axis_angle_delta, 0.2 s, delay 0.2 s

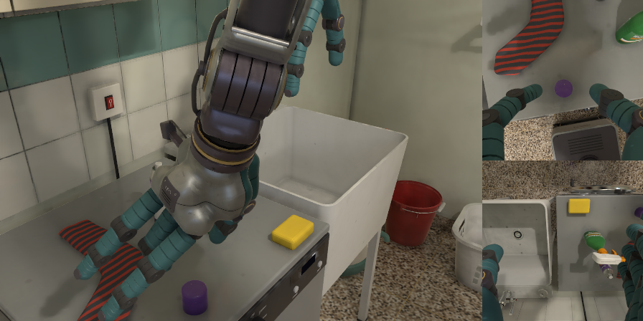R 710 -251 368, 0 0 -100, 0 100 0, 202, tips 0 -119 232, 37 116 235, 0 116 235, -37 116 235. L 708 104 137, 40 -8 -91, -18 -98 1, 81, tips 0 61 232, 37 -164 206, 0 -48 235, -37 -164 206. Camera 284 496 591, 56 -69 -46, -78 -62 -1

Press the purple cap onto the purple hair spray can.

right position: 0.0 0.0 0.0
left position: 0.3 -0.5 -3.4; rotation: 0.71 -0.70 -0.08 0.6; gripper: 5.5; thumb: 0.0 -1.7 -0.2; index: 0.0 0.6 0.5; middle: 0.0 1.9 -0.4; ring: 0.0 0.6 0.5
